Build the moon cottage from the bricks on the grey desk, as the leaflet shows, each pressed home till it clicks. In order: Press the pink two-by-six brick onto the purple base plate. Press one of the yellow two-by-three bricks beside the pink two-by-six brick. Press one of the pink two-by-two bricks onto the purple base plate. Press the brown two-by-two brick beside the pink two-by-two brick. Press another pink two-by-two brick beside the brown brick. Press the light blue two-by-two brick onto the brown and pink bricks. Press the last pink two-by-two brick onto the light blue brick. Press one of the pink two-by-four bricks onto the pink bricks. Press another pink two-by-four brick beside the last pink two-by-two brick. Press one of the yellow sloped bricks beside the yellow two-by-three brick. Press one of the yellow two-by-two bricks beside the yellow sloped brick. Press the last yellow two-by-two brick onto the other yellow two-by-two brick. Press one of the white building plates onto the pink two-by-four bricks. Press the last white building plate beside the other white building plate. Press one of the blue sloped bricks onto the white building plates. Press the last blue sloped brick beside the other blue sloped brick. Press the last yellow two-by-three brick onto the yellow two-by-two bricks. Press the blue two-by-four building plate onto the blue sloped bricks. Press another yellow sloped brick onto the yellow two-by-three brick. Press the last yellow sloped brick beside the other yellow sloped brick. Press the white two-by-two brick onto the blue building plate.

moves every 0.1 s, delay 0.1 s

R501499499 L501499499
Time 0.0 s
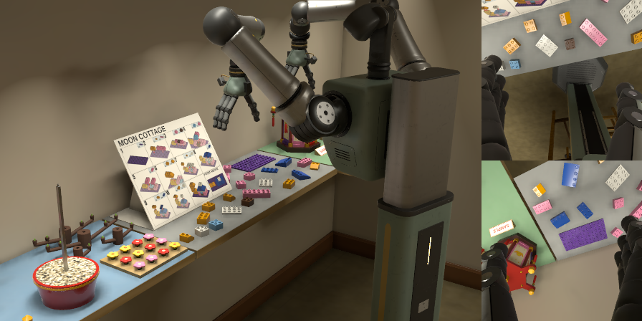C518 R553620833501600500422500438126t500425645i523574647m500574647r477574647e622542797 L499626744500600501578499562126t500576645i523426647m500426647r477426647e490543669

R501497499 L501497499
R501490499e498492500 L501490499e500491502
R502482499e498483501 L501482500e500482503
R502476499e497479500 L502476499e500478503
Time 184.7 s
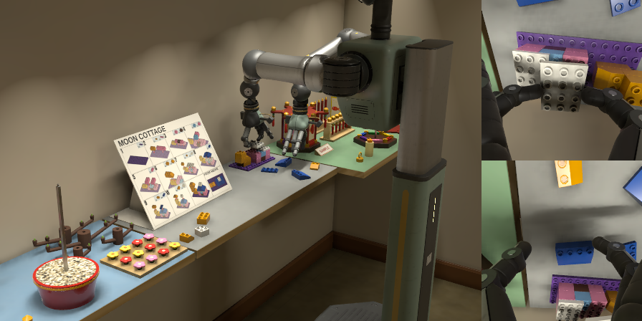C518 R558685849500600499458499409072t500454645i523603629m500544647r477601631e609583893 L513681858509599512442515420040t500530630i523411640m500472631r477420645e515587778

L500501498
hold
hold
hold
hold
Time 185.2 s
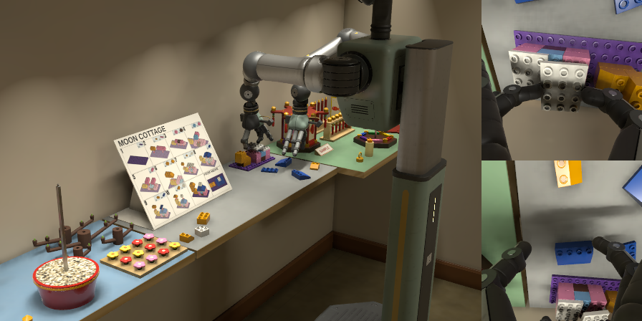C518 R558685849500600499458499409072t500454645i523603629m500544647r477601631e609583893 L513683858509599513442516420040t500530630i523411640m500472631r477420645e515588778

R499499498 L500499497
L500499496
R500499498
hold
hold
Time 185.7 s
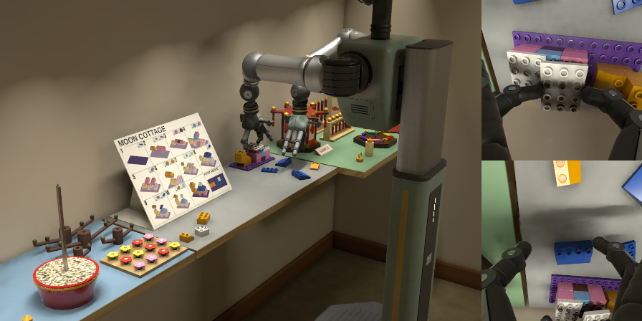C518 R557685849500600499458499409072t500454645i523603629m500544647r477601631e609583893 L513683857509599513442516420040t500530630i523411640m500472631r477420645e515588778

L500502498
L499505497500499500500
L499506497
L500505498
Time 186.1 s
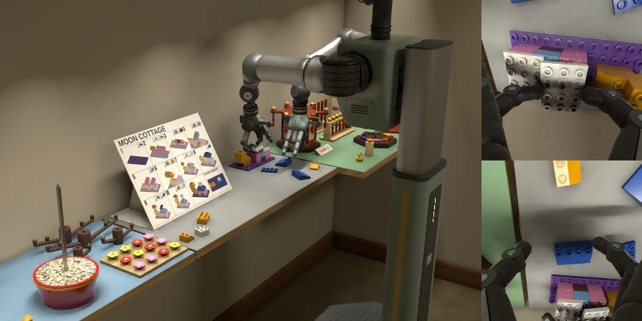C518 R557685849500600499458499409072t500454645i523603629m500544647r477601631e609583893 L512684857509599513443516419040t500530630i523411640m500472631r477420645e515589778

L501504498
L501503498
hold
L501501498
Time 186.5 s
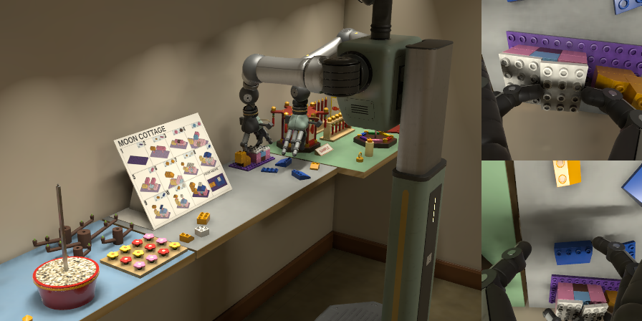C518 R557685849500600499458499409072t500454645i523603629m500544647r477601631e609583893 L512686857509599513443516419040t500530630i523411640m500472631r477420645e515590778

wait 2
Lt500495499m500508498
L501500498t500500501m500501500
L501498499t500501500m500499500
L501496499
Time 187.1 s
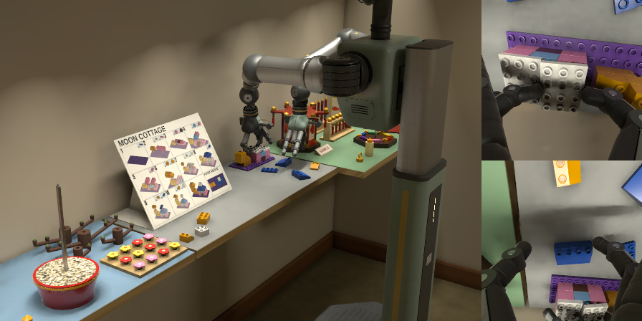C518 R557685849500600499458499409072t500454645i523603629m500544647r477601631e609583893 L512686857509599513443515419040t500530630i523411640m500472631r477420645e515590778

L500490498t500502500m500498500
L500484498t500502500m500498500
L500483498t500505502i500495496m500495502r500492495
L501484499t500508506i500494496m500492506r500486492
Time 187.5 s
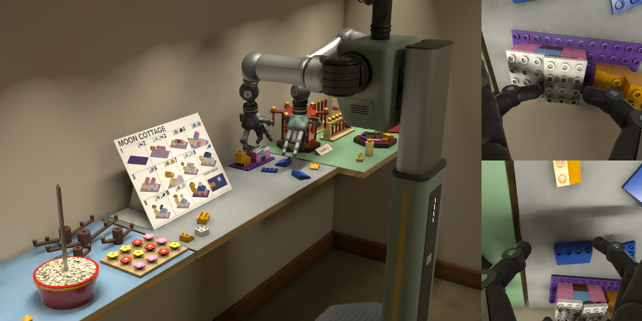C518 R557685849500600499458499409072t500454645i523603629m500544647r477601631e609583893 L512681857509599513443516419044t500532630i523411640m500471631r477420644e514588777

L503490502501500499500t500510510i500489492m500490510r500486492
L507495507502500498500t500511514m500490513r500487491e505499505
L512497514503500497500t500508510m500492510e510500510
L514496519504500497500i500494495r500493494
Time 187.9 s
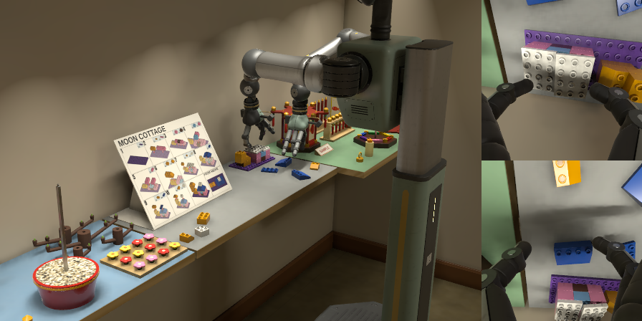C518 R557685849500600499458499409072t500454645i523603629m500544647r477601631e609583893 L514678860511598515443518420067t500543641i523402633m500458643r477404635e514586778

L512496516504500498500m500499502r500493493
L508498509504500498500
L504503503r500496496
L501509499r500496496
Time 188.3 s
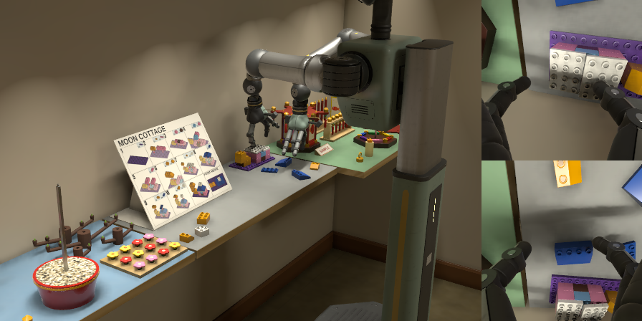C518 R557685849500600499458499409072t500454645i523603629m500544647r477601631e609583893 L519677866514597520444525421074t500547645i523398630m500456647r477401632e517587780

L501511499
L502515500r500496496
L503519501
R499501500 L503522501
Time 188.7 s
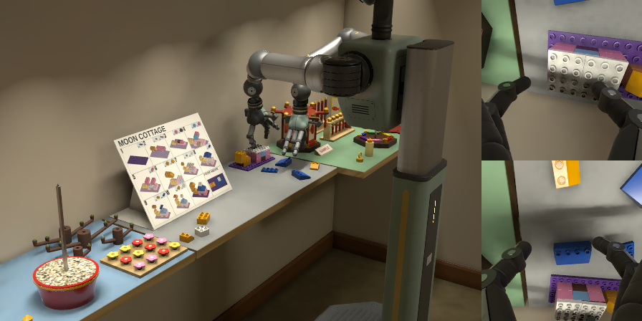C518 R558684849499600499458499409072t500454645i523603629m500544647r477601631e608583893 L519679866513597519444523420071t500544644i523398629m500456647r477402633e519588782

L503520501
L503518501t500502503r500496496
L502511500
L501502499
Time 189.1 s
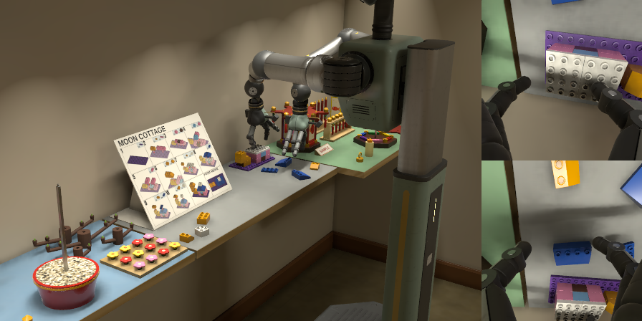C518 R557685849500600499458499409072t500454645i523603629m500544647r477601631e608583893 L519680866511598517444520420071t500544643i523398629m500456647r477402633e522589784

L501497498t500503503
L501494498r500496496
hold
hold
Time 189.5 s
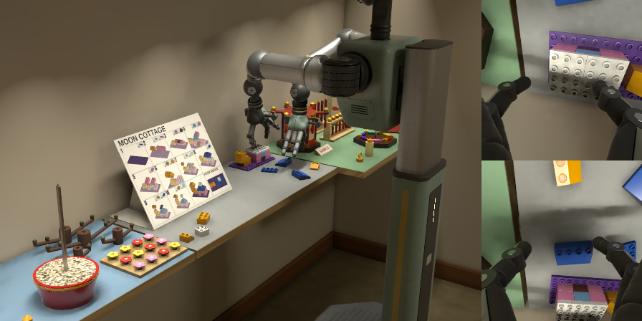C518 R557685849500600499458499409072t500454645i523603629m500544647r477601631e609583893 L519678867514597519444523421074t500547646i523398629m500456647r477402633e519588782

Lt500499499
Lr500496496
hold
Rt500495502m500504501 Lt500499499
Rt500487503m500514502
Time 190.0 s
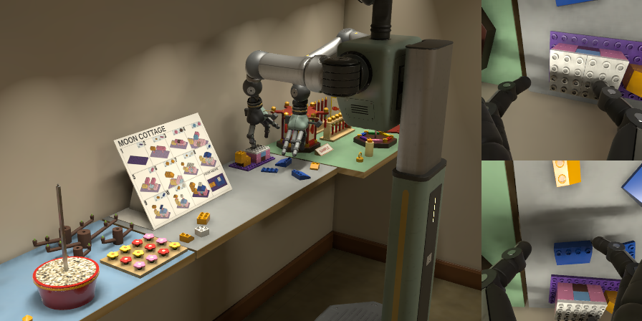C518 R557685849500600499458499409072t500454645i523603629m500544647r477601631e608583893 L519678866514597520444525421073t500546646i523398629m500456647r477403634e518588780

Rt500478502m500524501 Lr500496496
Rt500475499m500525499
Rm500518498
Rm500509498
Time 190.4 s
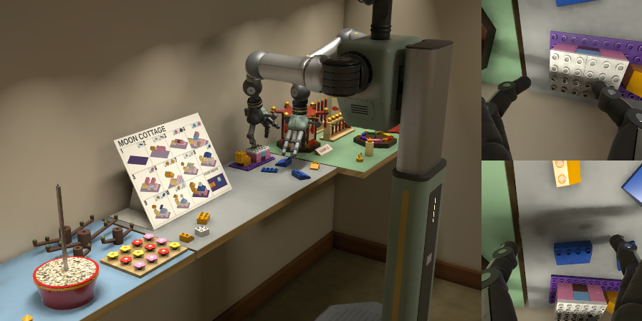C518 R557685849500600499458499409119t500432647i523603629m500568648r477601631e608583893 L519678866514597520444525421072t500545645i523398629m500456647r477403634e517588780

Rt500494498
Rt500497499 Lr500496497
Rt500500499m500499499r500502498 L500497498
Rt500504500m500495500 L500493498
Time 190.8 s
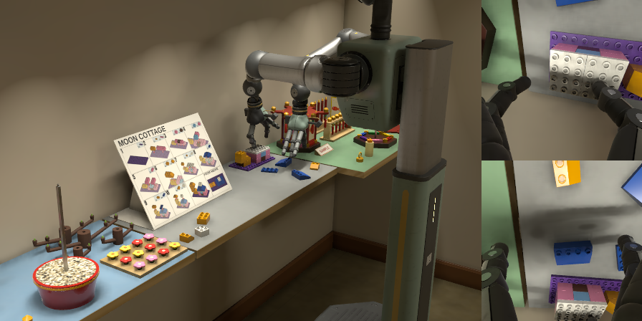C518 R557685849500600499458499409126t500425645i523603629m500574647r477601631e608583893 L519678866514597520444525421072t500545645i523398629m500456647r477402634e517588780

Rt500508500m500492500 L500488496r500496496
Rt500510500m500490500 L499487485
Rt500511500m500489500 L496490471r500496497
Rt500509500m500489500 L492495456e466496461
